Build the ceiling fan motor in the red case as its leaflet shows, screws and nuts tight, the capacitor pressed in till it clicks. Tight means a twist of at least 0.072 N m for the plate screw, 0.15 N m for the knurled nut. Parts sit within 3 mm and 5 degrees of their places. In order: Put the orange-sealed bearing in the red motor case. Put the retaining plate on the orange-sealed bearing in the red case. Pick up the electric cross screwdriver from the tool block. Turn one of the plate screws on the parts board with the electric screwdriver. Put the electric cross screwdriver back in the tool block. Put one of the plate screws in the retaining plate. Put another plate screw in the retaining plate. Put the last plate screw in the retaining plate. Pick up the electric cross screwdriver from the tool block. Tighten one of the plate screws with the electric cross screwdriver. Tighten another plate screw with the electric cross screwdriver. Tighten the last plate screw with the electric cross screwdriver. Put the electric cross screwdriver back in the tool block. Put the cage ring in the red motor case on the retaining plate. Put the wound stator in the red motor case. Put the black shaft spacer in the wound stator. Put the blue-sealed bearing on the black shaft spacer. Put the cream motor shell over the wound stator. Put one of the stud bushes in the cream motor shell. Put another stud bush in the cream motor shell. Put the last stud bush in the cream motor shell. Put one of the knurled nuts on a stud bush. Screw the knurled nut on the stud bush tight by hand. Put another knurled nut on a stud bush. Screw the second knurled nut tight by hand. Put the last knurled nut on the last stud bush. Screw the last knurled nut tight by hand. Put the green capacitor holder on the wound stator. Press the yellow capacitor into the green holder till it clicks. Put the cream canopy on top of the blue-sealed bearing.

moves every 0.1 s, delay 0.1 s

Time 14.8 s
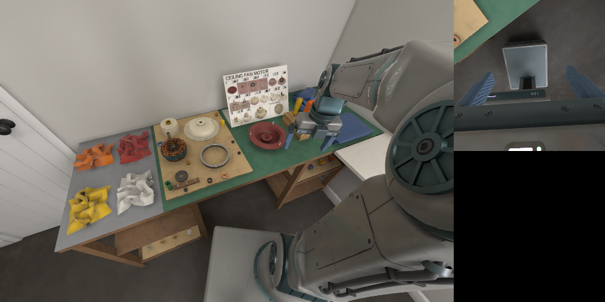C550 R562605345501600502599500487110e539518264

hold
R498502500
R494504501500499500492
R487509502500497500500
R478514504500496500492
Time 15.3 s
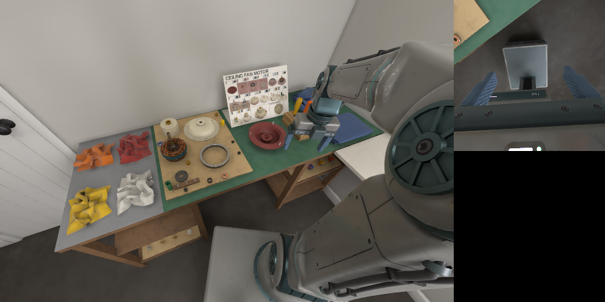C550 R560607345501600502599499488102e539518264

R471519505500495500500
R466521506500494500493
R464523507500494500500
R463525509500494500492
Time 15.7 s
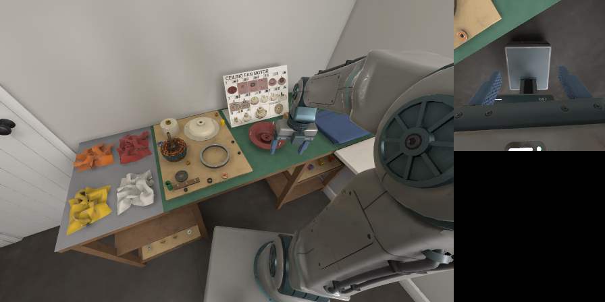C550 R547615347501600502600499496087e538518267

R463526509500493501500
R463524508500493501492
R463523508500494500500
R464524508501494500492
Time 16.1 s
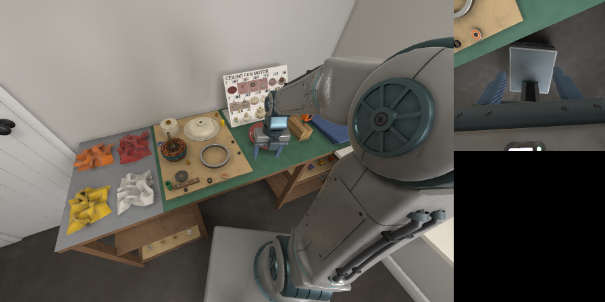C550 R531625351500600501600499506071e538519275

R464524508501493500500
R464524508500493501493
R463523509500493501500
R464523509500494500492
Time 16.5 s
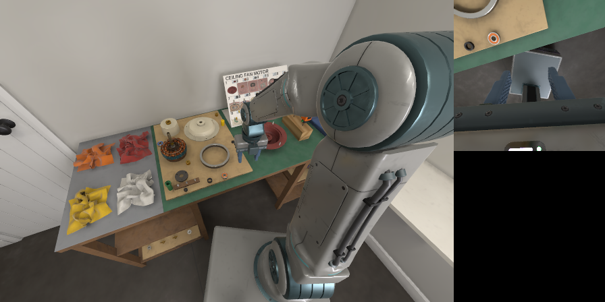C550 R515636354500600501599500515056e535521287

R465524508501494500500
R466526506500493500500
R468530504500493501500
R472534504500494501500
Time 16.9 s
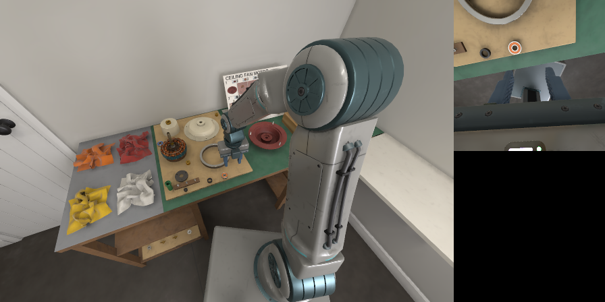C550 R500647357500600501597499525048e530526299

R480535502501494500500
R488535501501495500500
R495528500500496500500
R499518501500497501500
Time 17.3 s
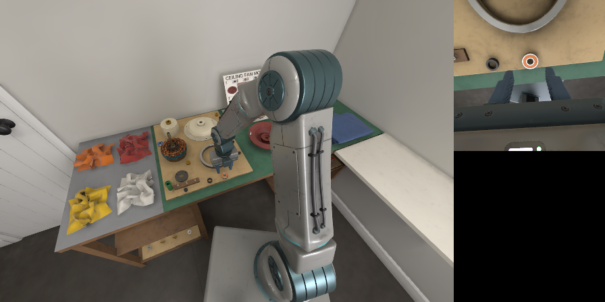C550 R493662358500600502594499533048e524533311

R500509501
hold
hold
R500500500500500500503
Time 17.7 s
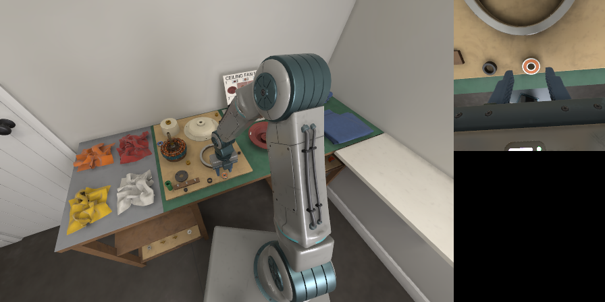C550 R493665358499600502594500535048e522535315

R500502500
R501505501500500500495
R501508502
R501512502500500500493
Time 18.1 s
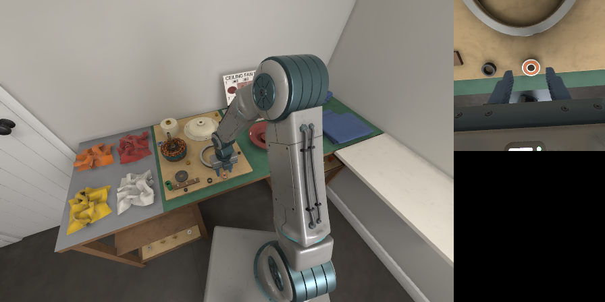C550 R493667358499600502594500535044e522536316

R501514501
R501514500
R500510500
R499506500
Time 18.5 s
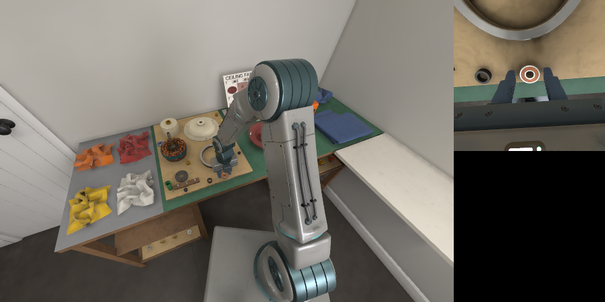C550 R493672359500600502594500535042e521539319

hold
hold
hold
R500500500500500500495
hold
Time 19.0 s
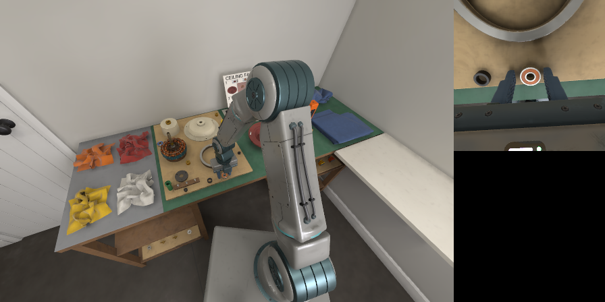C550 R493673359499600502594500535042e520540320

R500500500500500500495
hold
R501500500500500500495
hold
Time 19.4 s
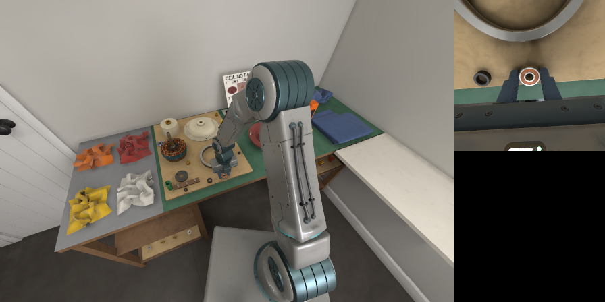C550 R493673359499600502594500535032e520540320

hold
hold
R500500500500500500495
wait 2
R500495500
R500489499
R500478499
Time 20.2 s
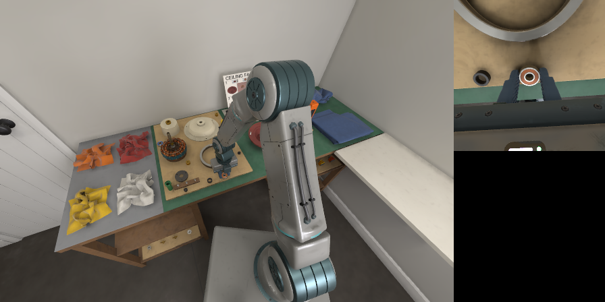C550 R493673359499600502594500535030e520539320

R501469501
R507463508
R514463515
R523472524
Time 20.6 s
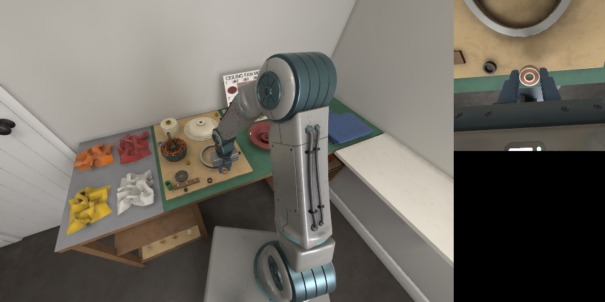C550 R494661360499600502594500535030e524534313

R529483531
R533493535
R535497536
R534499534
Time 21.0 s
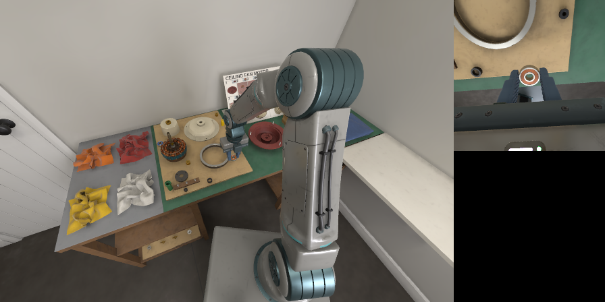C550 R505652372499600501594500535030e532533313

R533500533
R533501533
R534501534
R534501535
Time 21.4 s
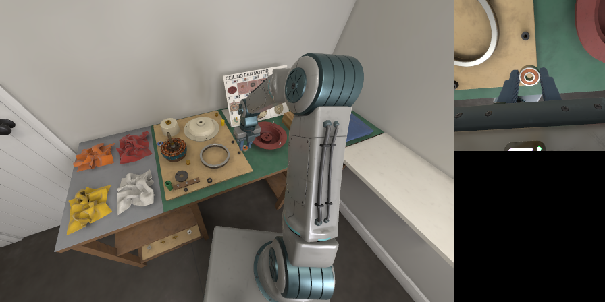C550 R520652386499600501594500535030e538538320

R534500536
R533499536
R533498536
R533499535
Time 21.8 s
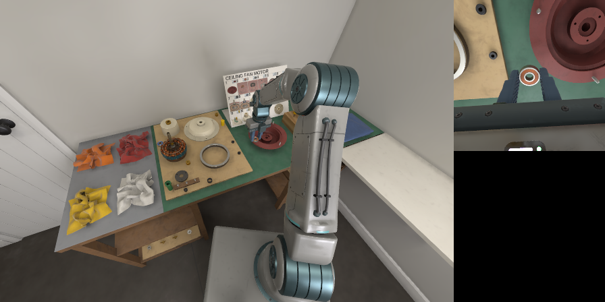C550 R534652401499600501594500535030e545545328

R532500534
R530500531
R527500526
R520499518
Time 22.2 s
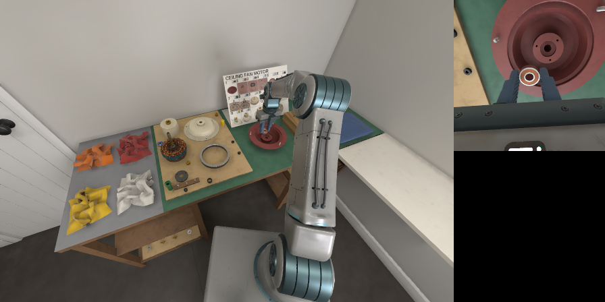C550 R547652416499600501594500535030e551555336

R511499510
R505499504
hold
hold
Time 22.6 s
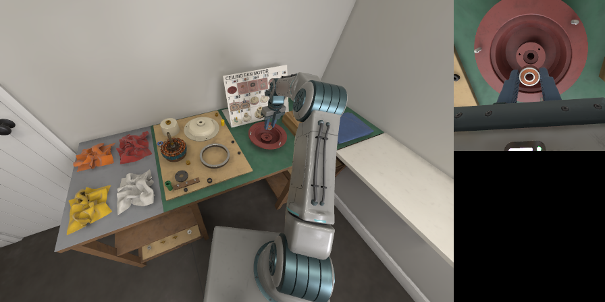C550 R553652421499600502594500535030e553559339

hold
R499500500
R498500500 B500500499
R497500499 B501500497
R497499498 B502500494
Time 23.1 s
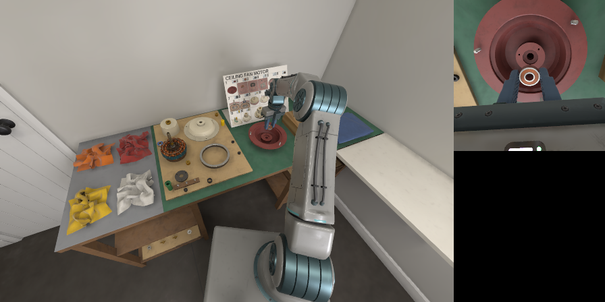C550 R553652421499600502594500535030e553559339

R496499498500499500500 B503500492
R495500497 B504500489
R492500496500499500500 B504500488
R489500496500498500500 B505500486
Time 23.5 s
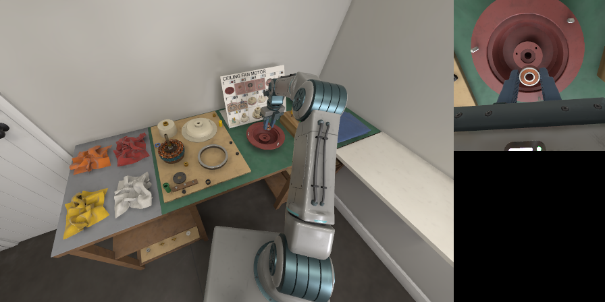C550 R551651420500600502593500535030e552558339

R486500495500497500500 B505500484
R484500495500497500500 B506500482
R482500494500497500500 B507500481
R480499493500497500500 B508500480
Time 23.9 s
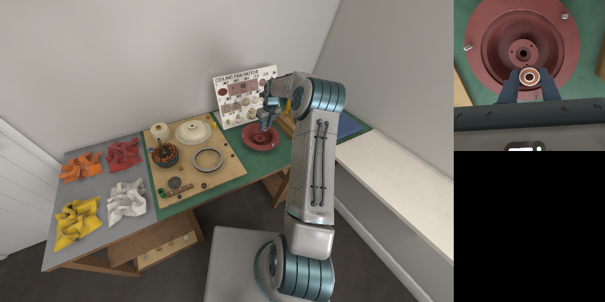C550 R546652418500600502592500539030e550556337

R478500493500497500500 B508500479
R476500493500497500500 B508500478
R475499492500496500500 B508500477
R474500491500495500500 B508500476
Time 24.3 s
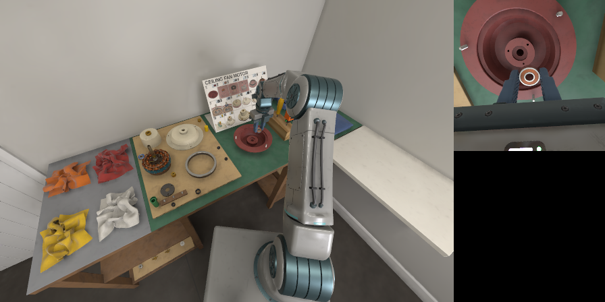C550 R537652415500600502590499543030e546554336

R475500491500496500500 B509500475
R474500490500496500500 B509500475
R473499490500495500500 B509500475
R472500488499495500500 B508500476
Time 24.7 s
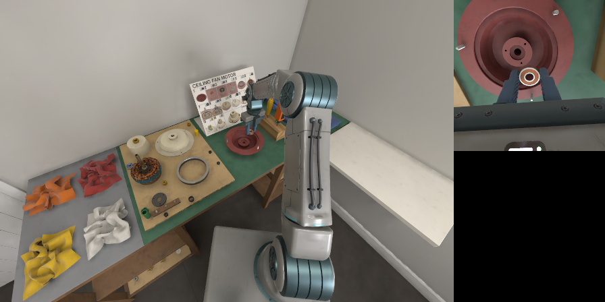C550 R526652411500600502587499549030e541551334

R472500488500495500500 B508500476
R472500489500495500500 B508500477
R473499489500496500500 B509500477
R474500488499496500500 B508500478
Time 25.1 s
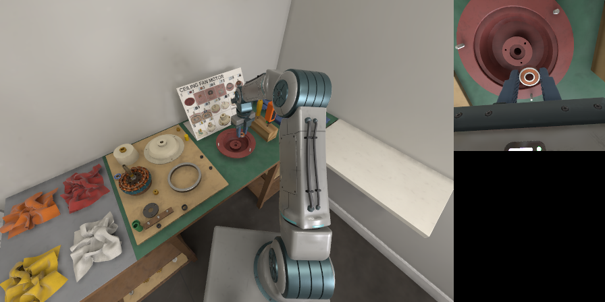C550 R514652407500600502583499555030e536549333

R476500488500496500500 B507500479
R477499488500496501500 B507500481
R478499489500496500500 B507500483
R479500491500496500500 B506500485
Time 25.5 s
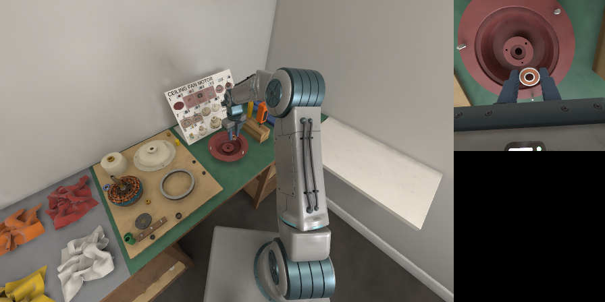C550 R503652402499600502580500560030e532548331

R481500491500496500500 B505500486
R484499491500497500500 B504500488
R486500492500497500500 B503500490
R487500493 B503500492
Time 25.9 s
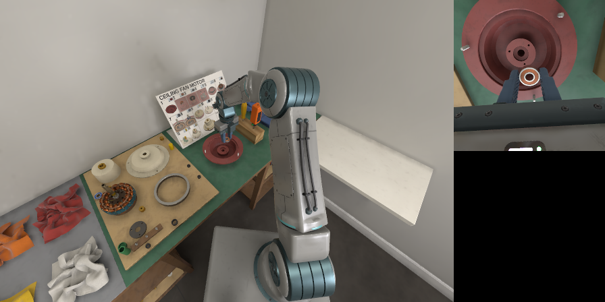C550 R495652398499600502577499564030e528547330

R489499494500498500500 B502500494
R492500496500498500500 B501500496
R492500497
R491500497500498500500 B501500501
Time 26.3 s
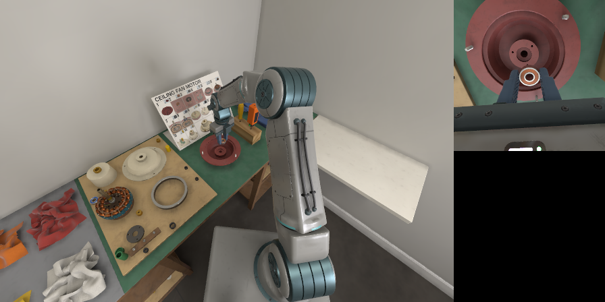C550 R490652395499600502575499567030e526546329

R493500498
R496500499 B501500504
R500500499 B501500505
R502500498 B502500507
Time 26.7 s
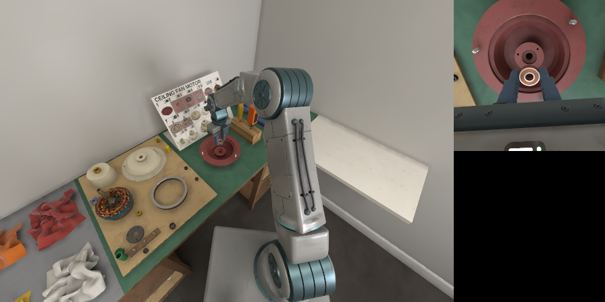C550 R487652394499600502573499568030e525546329

R504500499500501500500 B502500508
R505499499 B503500509
R506499499500501500500 B503500510
R508499500500502500500 B503500511
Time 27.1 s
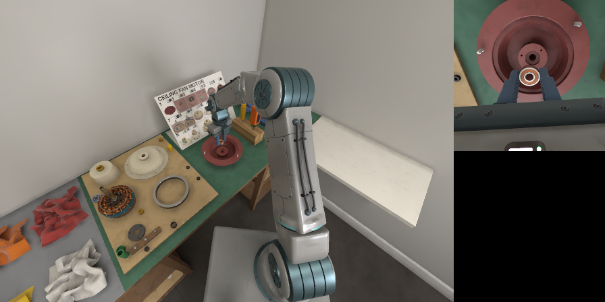C550 R488652394499600502574499567030e525546328

R509500500500502500500 B503500511
R510500499500502500500 B504500512
R511500499500502500500 B505500513
R512499499500502500500 B505500515
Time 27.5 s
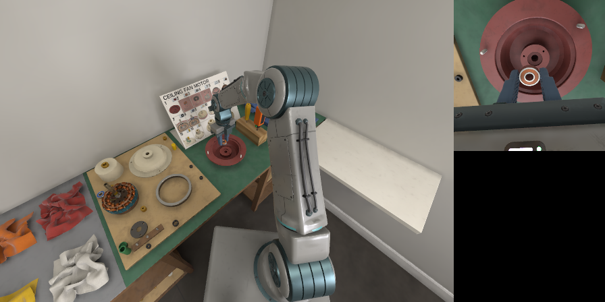C550 R492652394499600502576499565030e527545328

R513499498500503500500 B505500516
R514500498500503500500 B505500517
R515500498500503500500 B506500517
R516500499500503500500 B506500518
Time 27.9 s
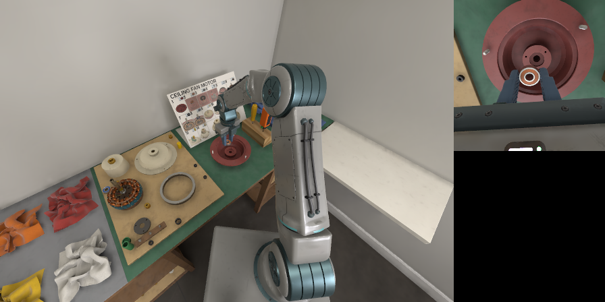C550 R497652393499600502578499562030e529544327

R517500498500503500500 B506500519
R517500497500504500500 B506500521
R518499497500504500500 B507500521
R519500497500504500500 B507500522
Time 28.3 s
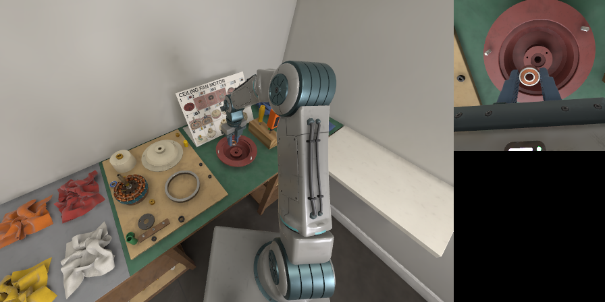C550 R505652392499600502581499558030e533542325

R520500497500504500500 B507500522
R520499497500504500500 B508500523
R521500496500504500500 B508500523
R522500496500504500500 B508500524
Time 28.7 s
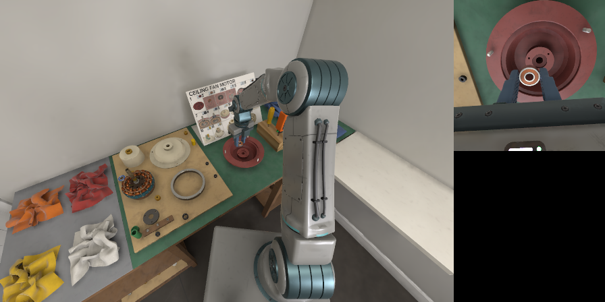C550 R513651391499600502585499553030e536540323

R522499494500504500500 B508500524
R522499494500505500500 B508500525
R523500495499505500500 B508500525
R523500494499505500500 B508500525
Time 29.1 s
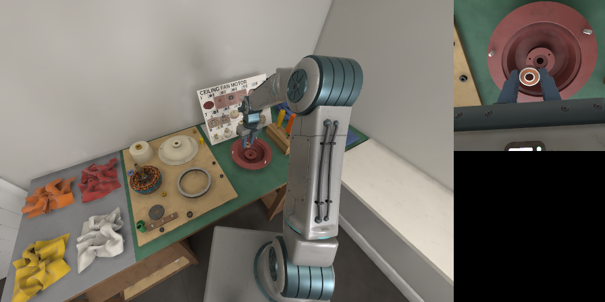C550 R522651389499600502588499548030e540538321

R523500493500505500500 B508500526
R523500493500505500500 B508500526
R523500492500505500500 B508500526
R524500492500505500500e512496493 B509500525
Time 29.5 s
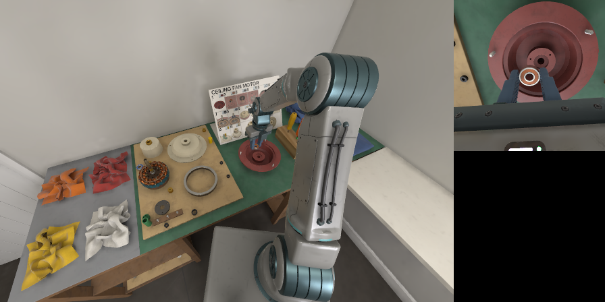C550 R532652386499600502591500541030e544537319

R524500491500505500500e512496493 B509500526
R523499492500505500500e510496493 B508500526
R522499491500504499500 B508500526
R522500490500505499500 B508500525
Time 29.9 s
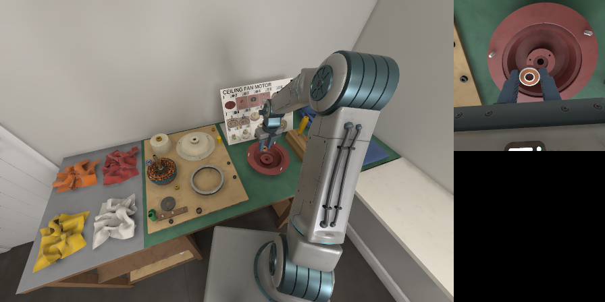C550 R542652383499600502594500534030e548535316

R523501490500505500500 B508500525
R523500490500505500500 B508500524
R522499490500505500500 B508500524
R521500489500505500500 B508500524
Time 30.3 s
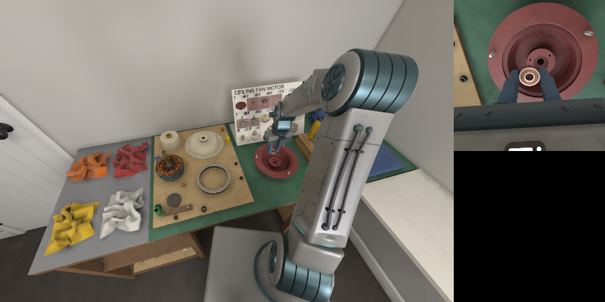C550 R552652379500600502596499527030e551534313

R520500489500504500500 B508500523
R520499489500504500500 B507500522
R519500489499505500500 B507500522
R519500489500505500500 B507500522
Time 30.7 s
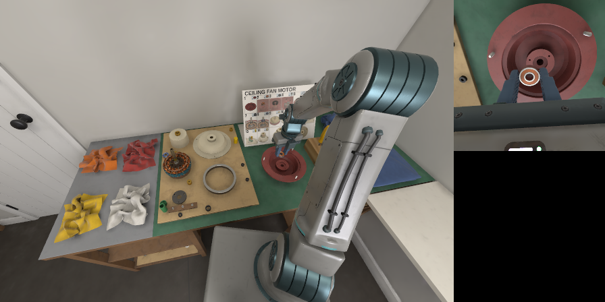C550 R561652374500600502598499521030e554532310

R518500490500504500500 B507500521
R517500489500504500500 B506500519
R517500489500504500500 B506500519
R516499490500504500500 B506500518
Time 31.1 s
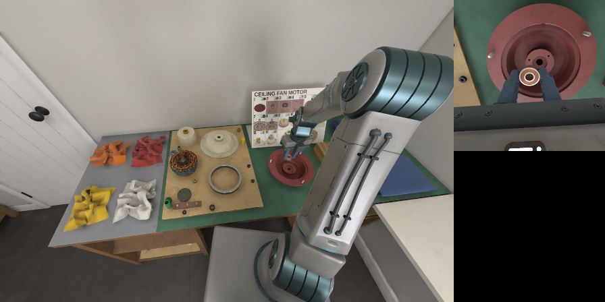C550 R568652369500600502599500514030e557531307

R515499491500504500500 B506500517
R514500490500504500500 B505500516
R513500490500503500500 B505500515
R513500491500503500500 B505500514
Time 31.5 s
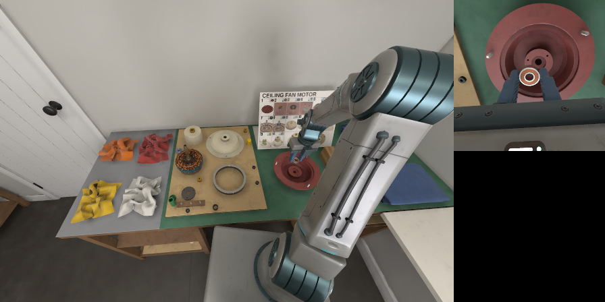C550 R575652365500600502600500509030e558531305

R512500492500503500500 B504500513
R511500492500503500500 B504500512
R510499492500502500500 B504500511
R509500493499502500500 B503500510
